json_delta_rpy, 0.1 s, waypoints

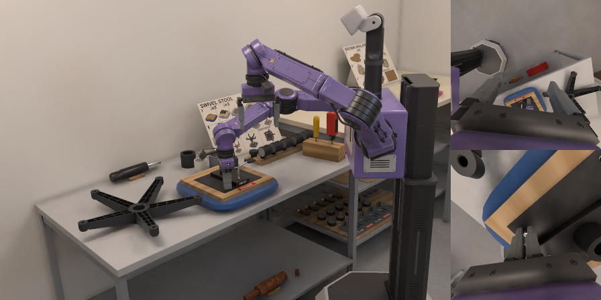R 593 4 777, 0 0 -100, 29 -96 0, 9. L 440 344 1134, 0 0 -100, 98 17 0, 94. Base. Camera 353 1843 1600, 12 -93 -34, -99 -11 -6

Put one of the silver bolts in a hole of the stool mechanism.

{"right": {"rotation": {"roll": 0.0, "pitch": -0.1, "yaw": -0.2}, "grip": 0.28}, "left": {"position": {"x": 0.5, "y": 0.0, "z": 0.9}, "rotation": {"roll": 0.1, "pitch": 0.0, "yaw": 0.0}}}
